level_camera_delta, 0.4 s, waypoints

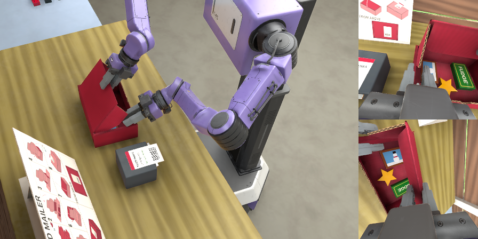R -177 1087 1007, -55 81 -21, -76 -58 -29, 20. L -104 1156 916, -84 44 -31, -34 1 94, 20. Base. Camera 2044, 5 78 62, 100 -7 0

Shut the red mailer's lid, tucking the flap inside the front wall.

R538558517495500514520 L557480470493505476503 B500500500
